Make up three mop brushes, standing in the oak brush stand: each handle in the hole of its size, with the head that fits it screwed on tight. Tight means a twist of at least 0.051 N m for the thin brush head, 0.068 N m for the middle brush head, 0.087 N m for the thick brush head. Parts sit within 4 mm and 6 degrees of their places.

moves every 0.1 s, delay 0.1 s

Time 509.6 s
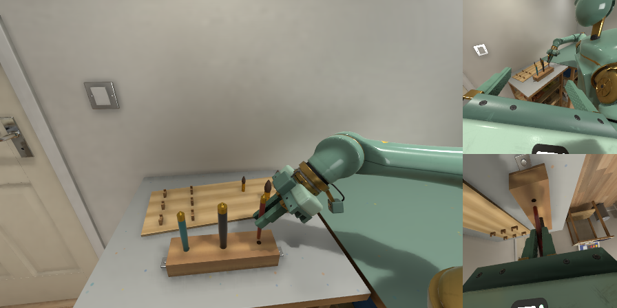C527 R514583323433574493511500401011e617541299 L407525213561509578572535440110e394586154 E462527

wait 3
R501503500
R501506500
R502508500
R502508500
R501506500
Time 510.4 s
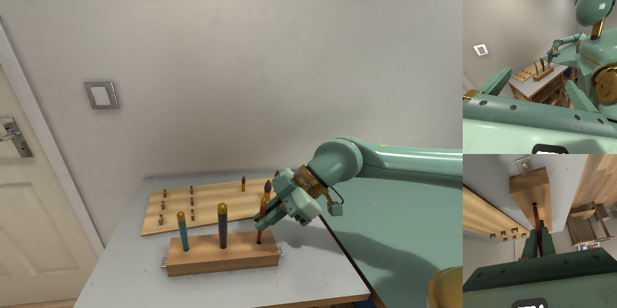C527 R514585323433574493511500401011e618541298 L407525213561509578572535440110e394586154 E462527

R500505500
hold
hold
hold
R500503500
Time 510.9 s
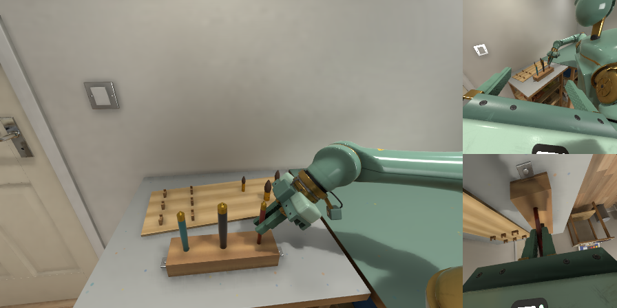C527 R514588323433574493511500401011e617541298 L407525213561509578572535440110e394586154 E462527

R500508500
R500513500
R501516500
R501513500
R500507500
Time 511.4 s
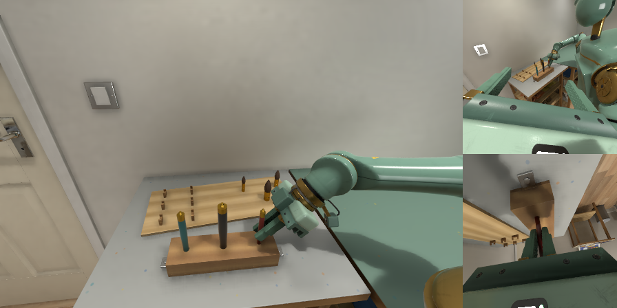C527 R514594323433574493511500401011e617541299 L407525213561509578572535440110e394586154 E462527

hold
hold
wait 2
L501498502501501500500
L503496505504502500500
L504494509507504500500e499502505
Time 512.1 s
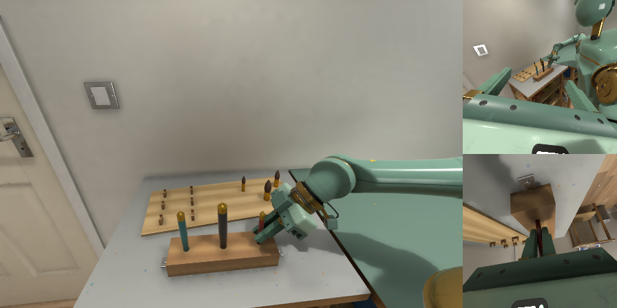C527 R514595324433574493511500401011e617541300 L407524214562509578571536440110e394586155 E462527

L506491513509506499500e498501507
L507487516511507498500e496502510
L509484518513508497500e496503513
L510481521515509495500e496503516
L512477523517509492500e496504518
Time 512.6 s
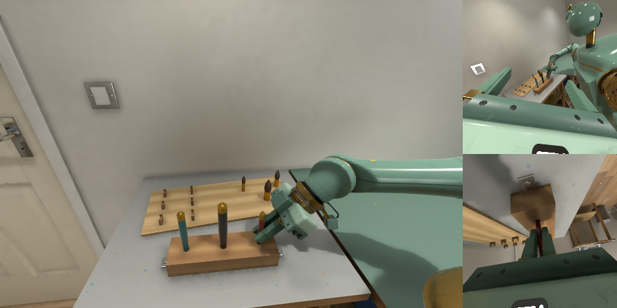C527 R514595323433574493511500401011e617541299 L410519221571494571565545439110e392587159 E462527

L512475525518509489500e496504520
L511473527517508486500e496503522
L509472530515507484500e496502523
L508473534513506481500e496501525
L507476539509504478500e496501526
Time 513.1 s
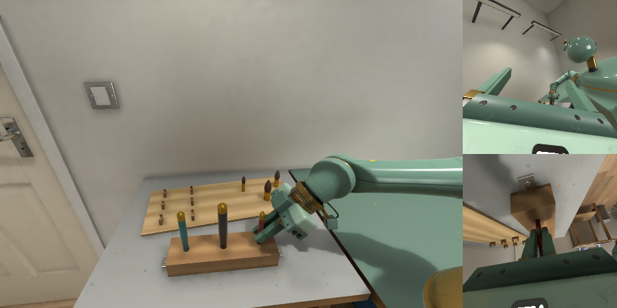C527 R514595324433574493511500401011e617541300 L417505236576460551565550443110e389587171 E462527

L506481545504502477500e496500526
L506488552499500477500e496497526
L509497559493498479500e497495526
L514509564487497481500e498494525
L519522568481495485500e498493524
